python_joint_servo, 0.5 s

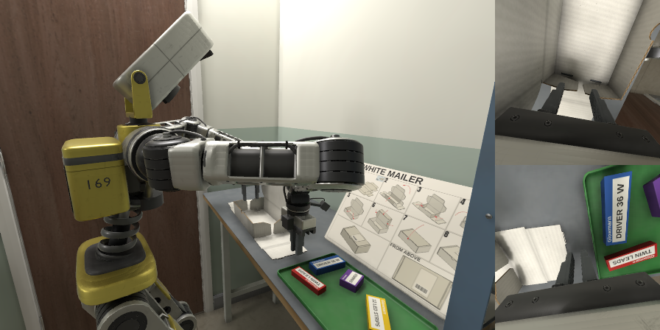R joints 93 48 -116 108 -96 67 -109, 407 -211 38, 0 0 -100, -17 -99 0, 14. L joints 96 32 -114 87 96 -69 -51, 497 163 72, 3 0 -100, -97 23 -3, 48. Torso joints 403. Base. Camera -81 -677 455, 54 81 -23, 83 -56 -1
right.servo_j([1.629, 0.838, -2.026, 1.891, -1.667, 1.169, -1.905])
right.gripper.move(0.014)
left.servo_j([1.680, 0.560, -1.992, 1.510, 1.672, -1.200, -0.887])
left.gripper.move(0.048)
torso.move(0.403)
base.move(0.000, 0.000, 0.000)

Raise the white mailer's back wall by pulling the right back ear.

right.servo_j([1.584, 0.811, -2.056, 1.867, -1.708, 1.117, -1.884])
left.servo_j([1.646, 0.541, -1.998, 1.466, 1.680, -1.191, -0.913])
left.gripper.move(0.049)
torso.move(0.404)
